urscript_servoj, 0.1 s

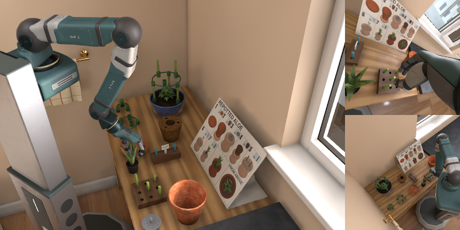R joints 70 78 133 -68 0, 177 -278 210, 0 0 -100, 34 -94 0, 24, tips 15 27 125, 21 66 126, 4 67 125. Torso joints 964. Base. Camera -568 -1023 1164, 65 47 -60, 57 -82 -3
servoj([1.2223, 1.3630, 2.3244, -1.1893, 0.0068])
rq_move(191)
set_thumb([0.015, 0.027, 0.125])
set_index([0.021, 0.066, 0.126])
set_middle([0.004, 0.067, 0.125])
set_torso([0.964])
set_base([0.000, 0.000, 0.0000])

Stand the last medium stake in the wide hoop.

servoj([1.2854, 1.5077, 2.1792, -1.1934, -0.0017])
rq_move(189)
